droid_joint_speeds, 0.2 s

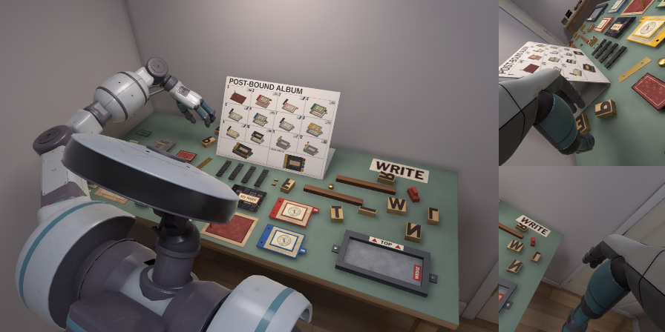R joints 81 87 -8 109 -93 91 -161, 604 -558 300, 0 0 -100, 100 0 0, 119, tips 21 -14 152, 30 130 154, 6 130 155. L joints 116 63 -69 69 123 -80 -89, 829 482 90, 28 -10 -95, -2 99 -12, 56, tips 21 -20 153, 30 -96 154, 6 -96 154. Torso joints 271. Camera -74 -317 817, 65 42 -64, 50 -86 -6

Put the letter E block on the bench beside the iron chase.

[-0.03, 0.04, 0.01, 0.01, 0.03, -0.03, 0.01, 0.00, 0.000, 0.000, 0.000, 0.000, 0.000, 0.000, 0.000, 0.000, 0.000, 0.02, -0.33, 0.05, -0.47, -0.10, -0.09, -0.13, 0.53, 0.000, 0.000, 0.000, 0.000, 0.000, 0.000, 0.000, 0.000, 0.000, 0.001]
